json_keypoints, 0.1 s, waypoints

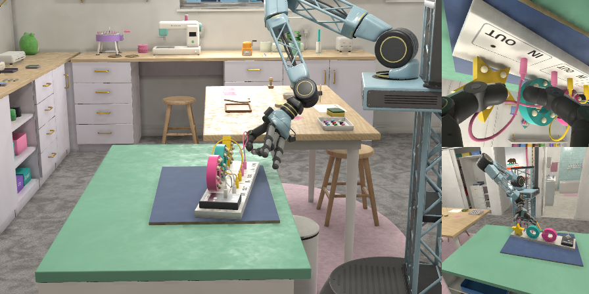R 541 290 888, 63 39 -67, -57 82 -7, 17, tips 0 -21 157, 30 125 157, 0 19 160, -30 125 157. Camera 237 2385 1445, 18 -95 -25, -98 -19 -1
{"arm": {"points": [464.4, 243.4, 968.6, 551.3, 274.7, 889.8, 529.8, 305.2, 887.1], "thumb": [0.0, -21.5, 157.5], "index": [30.3, 125.0, 156.8], "middle": [0.0, 19.2, 159.8], "ring": [-30.3, 125.1, 156.7]}}

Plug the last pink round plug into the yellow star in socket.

{"arm": {"points": [463.0, 240.1, 1006.5, 550.7, 260.7, 925.1, 529.9, 290.9, 918.8], "thumb": [0.0, -21.3, 157.6], "index": [30.3, 124.2, 157.6], "middle": [0.0, 19.7, 159.6], "ring": [-30.3, 124.2, 156.8]}}
